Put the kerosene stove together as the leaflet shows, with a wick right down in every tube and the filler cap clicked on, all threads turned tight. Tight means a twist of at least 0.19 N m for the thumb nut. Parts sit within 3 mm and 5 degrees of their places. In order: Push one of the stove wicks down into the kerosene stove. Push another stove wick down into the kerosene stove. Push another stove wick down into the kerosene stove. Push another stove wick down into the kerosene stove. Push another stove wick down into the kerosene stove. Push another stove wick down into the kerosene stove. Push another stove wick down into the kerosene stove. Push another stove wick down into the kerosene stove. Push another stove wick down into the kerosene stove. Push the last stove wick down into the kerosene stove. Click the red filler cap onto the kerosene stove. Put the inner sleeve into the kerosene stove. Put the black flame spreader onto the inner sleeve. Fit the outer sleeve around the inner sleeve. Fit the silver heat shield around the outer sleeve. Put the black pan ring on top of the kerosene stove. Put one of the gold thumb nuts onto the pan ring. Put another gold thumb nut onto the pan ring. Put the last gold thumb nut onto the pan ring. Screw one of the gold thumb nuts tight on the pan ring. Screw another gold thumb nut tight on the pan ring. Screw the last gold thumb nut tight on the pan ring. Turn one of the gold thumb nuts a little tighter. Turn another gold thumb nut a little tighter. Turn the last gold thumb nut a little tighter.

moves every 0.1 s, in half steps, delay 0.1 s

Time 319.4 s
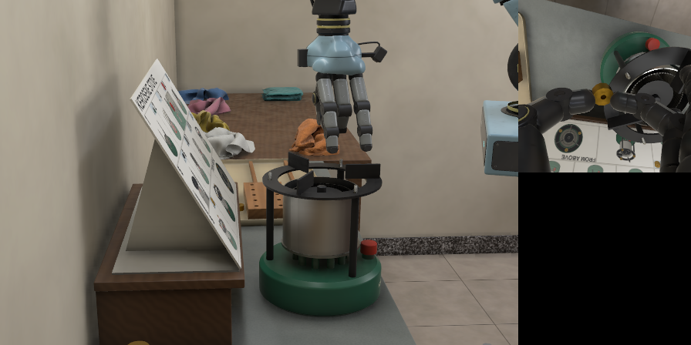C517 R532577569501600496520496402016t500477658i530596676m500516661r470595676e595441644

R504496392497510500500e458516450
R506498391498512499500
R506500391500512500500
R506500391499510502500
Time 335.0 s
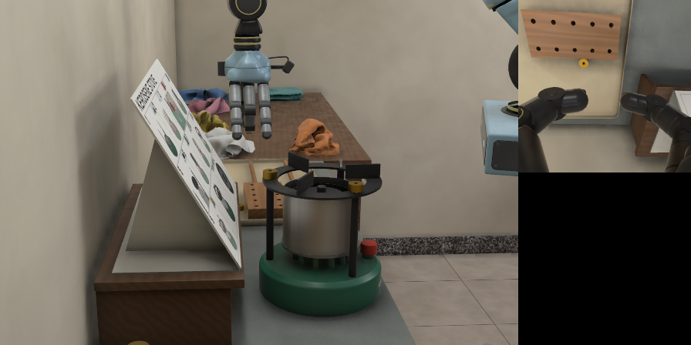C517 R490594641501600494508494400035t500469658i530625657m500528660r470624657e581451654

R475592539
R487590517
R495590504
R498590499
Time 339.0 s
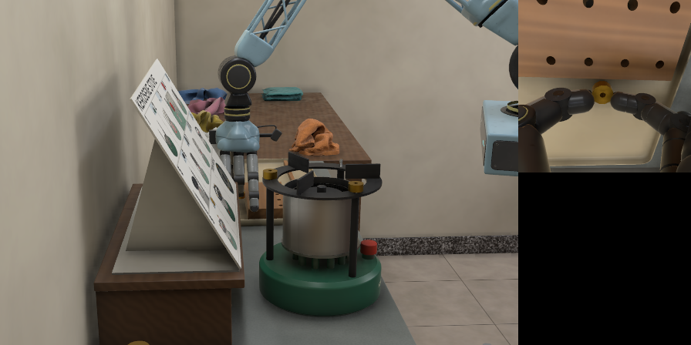C517 R485630648500600495508495400017t500476658i530606671m500517660r470605671e559473662

R509374485501494498500m500496498e564432476
R519376469500486497500i500501499r500501499e566434470
R527384448498478499500i500498501m500495497r500498501e566438470
R536394434498472499500t500503499i500496503m500494497r500495503e566444470
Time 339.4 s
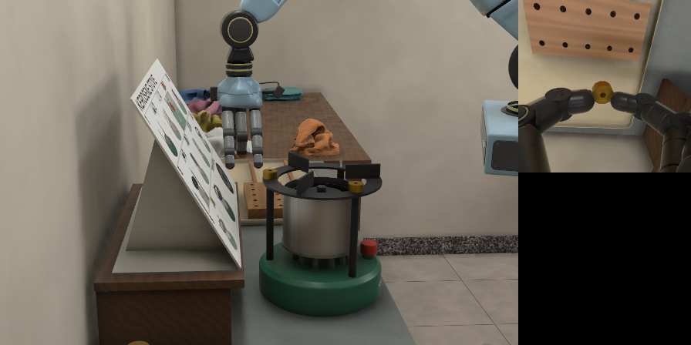C517 R487604644500600495513495401017t500476658i530607670m500517660r470607670e573458658

R543406422500468497500i500493504r500493504
R548416411500464497500i500492504r500492504
R553432402500462497500t500505498m500493497r500493503
R559452394500460497500i500495502r500495502
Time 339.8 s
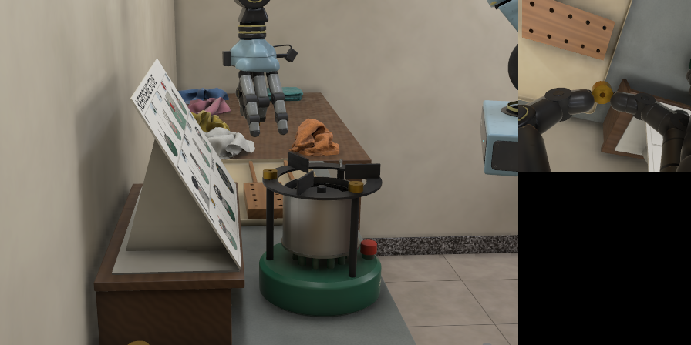C517 R496583629501600496535495407017t500476658i530600674m500517660r470600673e587447651

R561474388498460499500
R563488385498458499500
R566496384498458499500
R565500383498460499500
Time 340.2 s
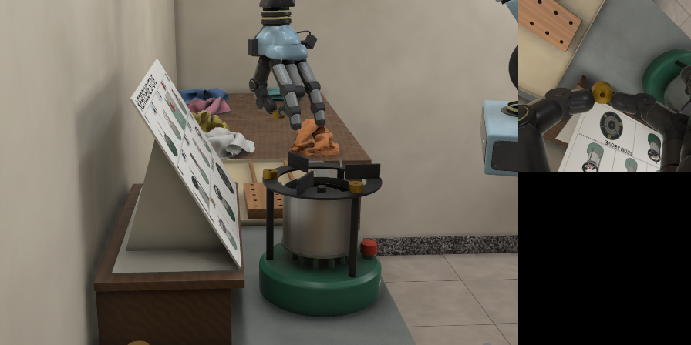C517 R509576606502600496561496421017t500476658i530596675m500517660r470596675e596441642

R563500385498460499500
R563500385500458497500
R565500386500458497500
R561502391498462499500
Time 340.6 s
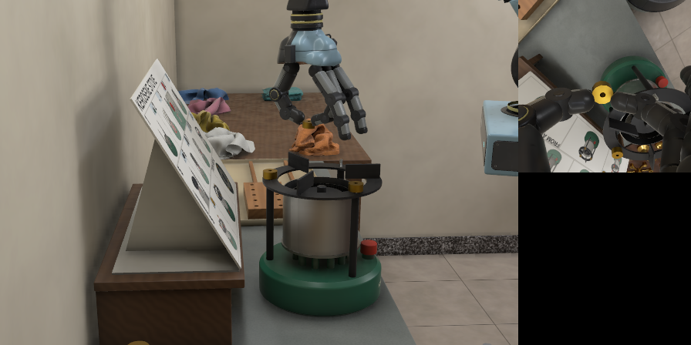C517 R525576578504600498584496447017t500476658i530596675m500517660r470596675e598439633

R549512414498470499500
R532524442498478499500
R516520469
Rt500504499m500494497
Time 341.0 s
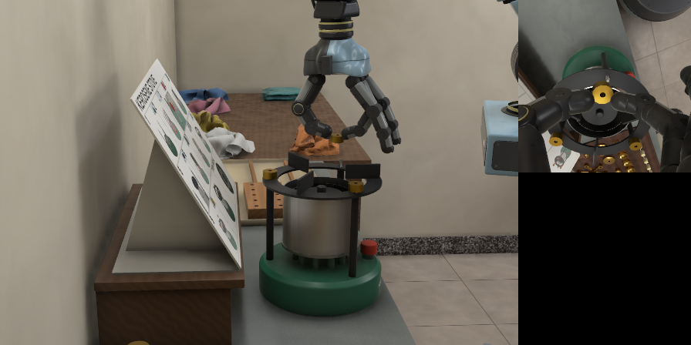C517 R534579562505600499593495464017t500476658i530596675m500517660r470596675e595440630

Rt500504498m500493496
Rt500503499i500502499m500495498r500502500
Rt500502499i500506497m500496498r500507497
Ri500510495r500509496
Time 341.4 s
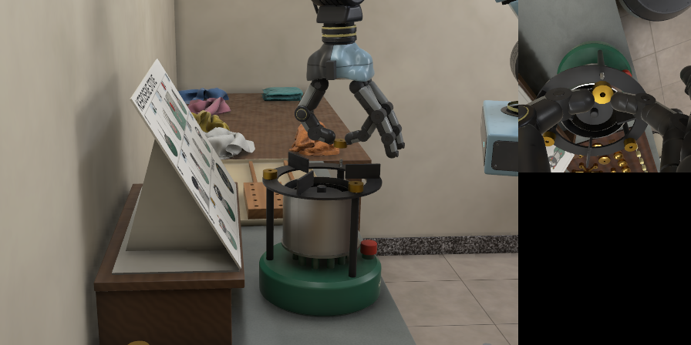C517 R535579561505600498593495465017t500476658i530596675m500517660r470596675e594440630

R500506503501500498500i500510495r500509495
R501518506506500495500i500508496r500507496
R502526507509500492500
R502524504508500493500i500503498r500503498
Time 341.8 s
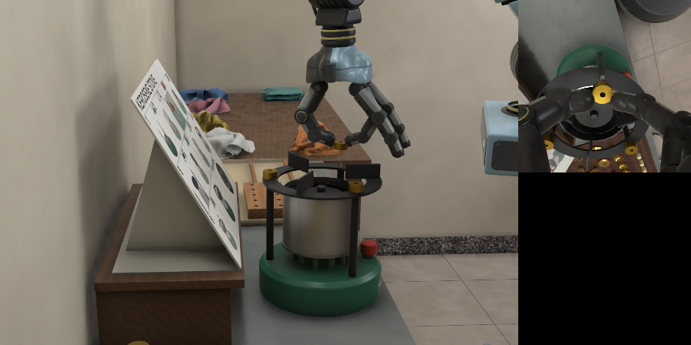C517 R535581562507600500593494465017t500476658i530607670m500517660r470606670e592441629

R503520502
R502516501
R502514501
R500514500
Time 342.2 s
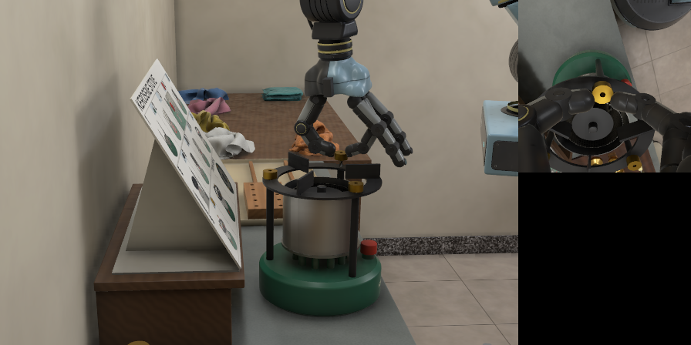C517 R535586562510599504593492464017t500476658i530610668m500517660r470609669e587444628

R500510500
hold
Rm500495498
Rr500501500
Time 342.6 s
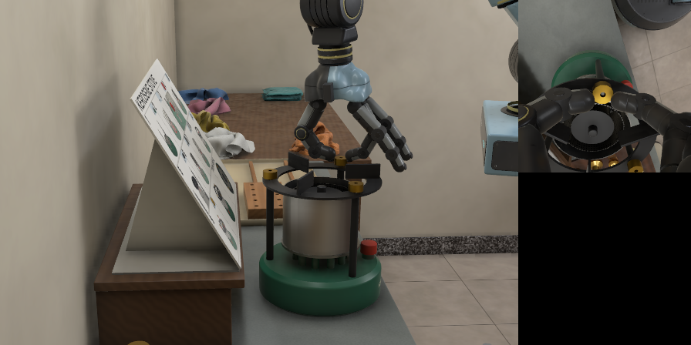C517 R535588562509599504593492465017t500477658i530610668m500517660r470609669e586445628

hold
R499502502t500501500m500498499
Rt500500499m500499500r500499500
Rt500499500m500501500
hold
Rt500498500m500502500
Rt500498500
Rt500494500i500501499m500506500r500501500
Ri500508495m500510500r500508495
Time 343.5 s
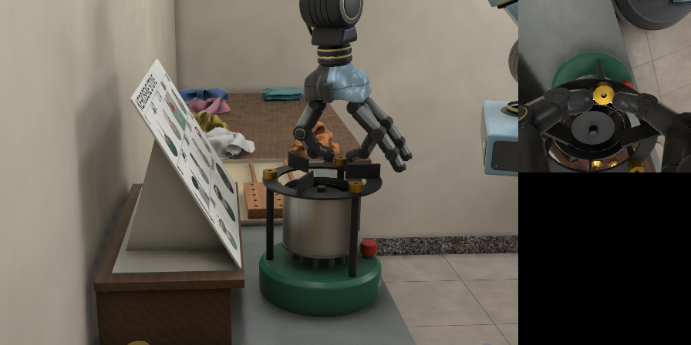C517 R535588563509599504593492464021t500475658i530610668m500519660r470610668e585445628

Rt500497500i500511492m500507500r500511492
Ri500511492m500503500r500510492
Ri500507494r500507494
Ri500504496r500505496
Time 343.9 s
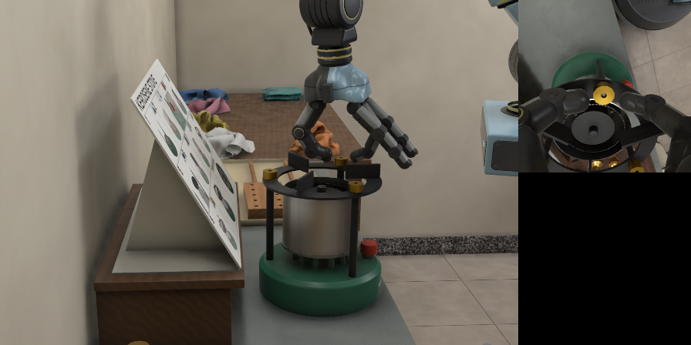C517 R535588563509599504593492465032t500471658i530622660m500527660r470620661e585445628

R502484501t500501500
R502456501i500505496
R502434501498500506500i500505496
R503428500495502516500
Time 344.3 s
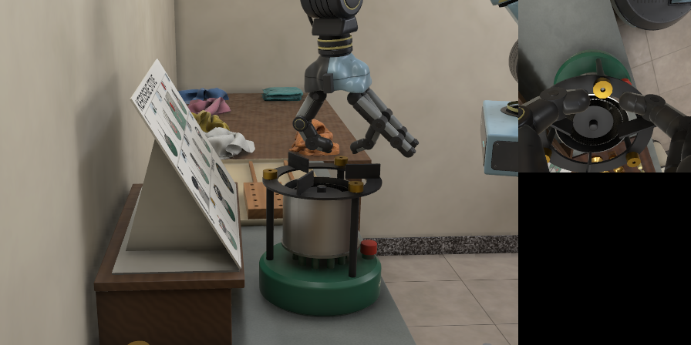C517 R535582563509600503593493465032t500472658i530621660m500526660r470624657e588443628

R503446500494504518500
R503474500i500501499r500500499
hold
Rr500501499
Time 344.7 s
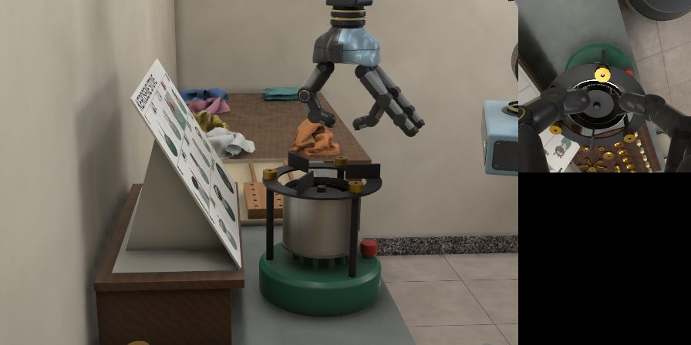C517 R535573562500600500593500463031t500472658i530624657m500526660r470623659e603437628

Rr500503497
Rt500497503i500499501m500502502r500502498
Rt500485512i500491507m500516512r500495503
Rt500464520i500480514m500539519r500484511
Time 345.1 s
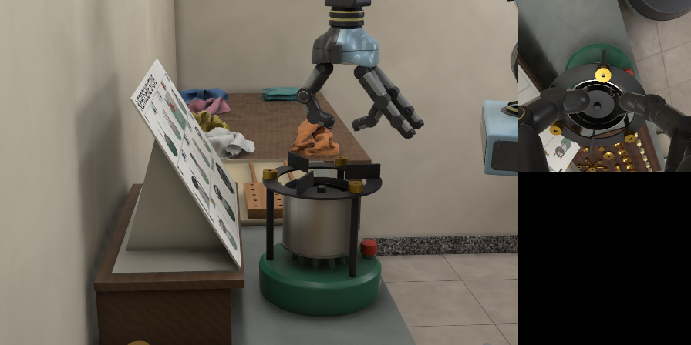C517 R535573562500600500593500463034t500470659i530624658m500528662r470620661e603437628

Rt500445516i500475516m500549516r500476514
Rt500451507i500475514m500542506r500481510
Rr500490503
Rt500485497m500514498r500499499
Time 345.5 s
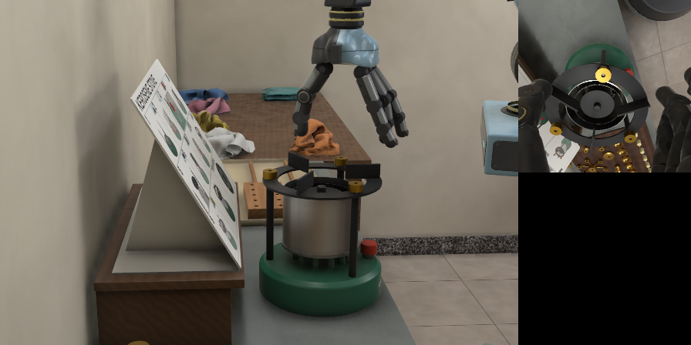C517 R535573562500600500593500463140t500417678i530596676m500580680r470591680e603437628

Rm500508498
Rr500501499
R499506502500506500500t500503499i500496500m500496499r500496499
R499516504500518500500t500507500i500492500m500492500r500492500
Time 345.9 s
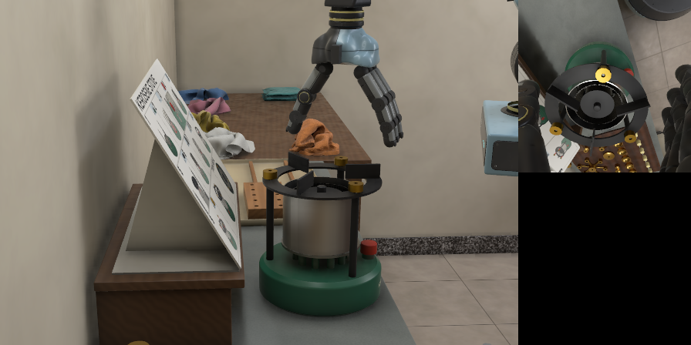C517 R535573563500600500593500463152t500408676i530591678m500590678r470591678e603437628

R499518504500518500500t500509500i500490500m500490500r500491500
R500510503500510500500t500510500i500490500m500490500r500491500
Rt500509500i500490500m500490500r500490500
R500500500t500508500i500490500m500489500r500489500
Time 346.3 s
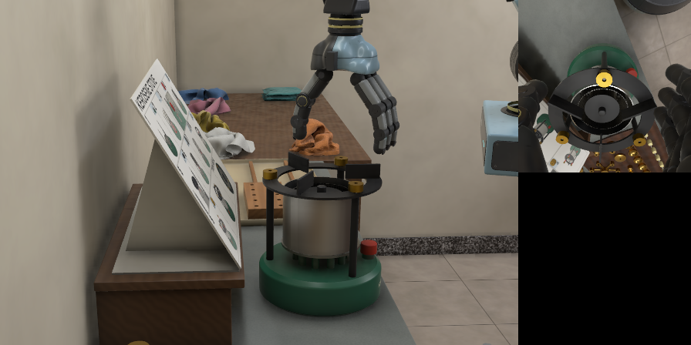C517 R535576563500600500588500453135t500419677i530578678m500577678r470579679e601437628

Rt500507499i500490499m500489499r500490499
Rt500506500i500489500m500489500r500490500
Rt500507499i500489500m500489500r500489500
Rt500507499i500489500m500489500r500489500
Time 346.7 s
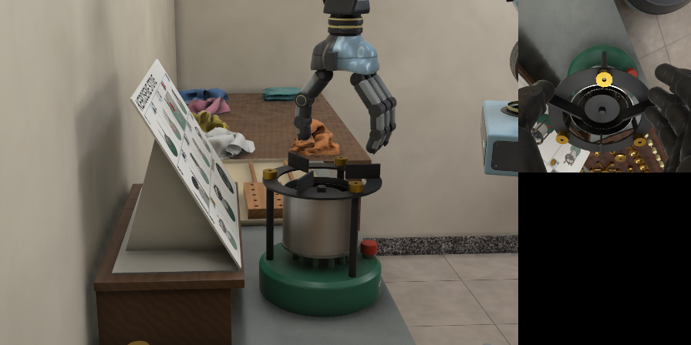C517 R535576563500600500589500453113t500427676i530565678m500564678r470566678e601437628

Rt500508499i500489500m500488500r500489500
Rt500509500i500488500m500488500r500489500
Rt500510500i500488500m500488500r500489500
Rt500511500i500488500m500489500r500488500
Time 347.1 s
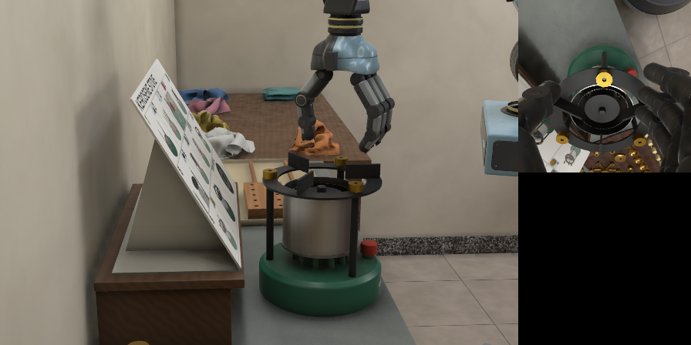C517 R535576563500600500589500454091t500436676i530552678m500549678r470552678e601437628

Rt500511500i500488500m500489500r500488500
Rt500510500i500488500m500489500r500488500
Rt500510500i500488500m500488500r500488500
Rt500511500i500488500m500488500r500488500
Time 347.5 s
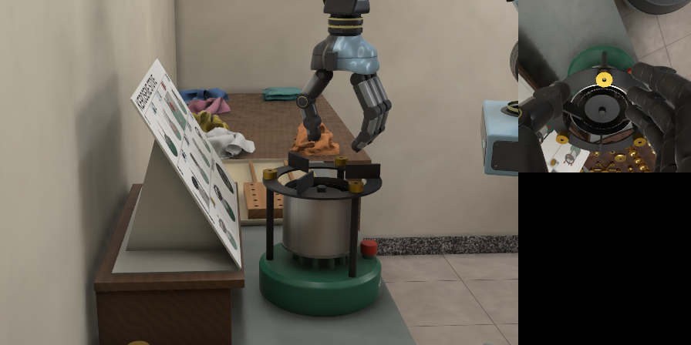C517 R535576563500600500589500454066t500448676i530537678m500536678r470538678e601437628

Rt500512500i500495500m500495500r500494500
Rt500512500i500495500m500495500r500495500
Rt500512500i500497500r500496500
Rt500512500i500497500
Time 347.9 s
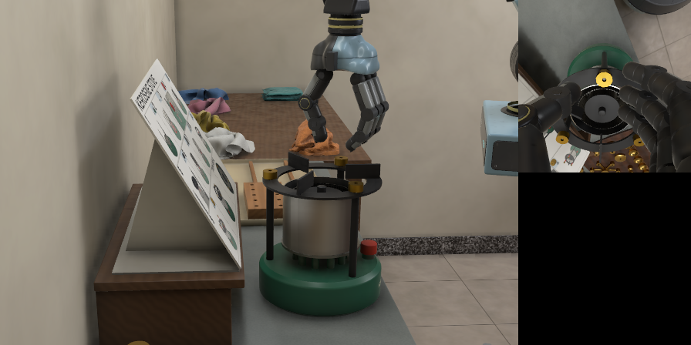C517 R535576563500600500589500454044t500460676i530529678m500528678r470529678e601437628

Rt500502500
Rt500503499i500497499m500497499r500496499
Rt500502500i500499500m500500501r500499500
Rt500501500m500501500
Rt500504499i500499500m500499500r500499500
R502510501t500502500i500501500m500501500r500501500
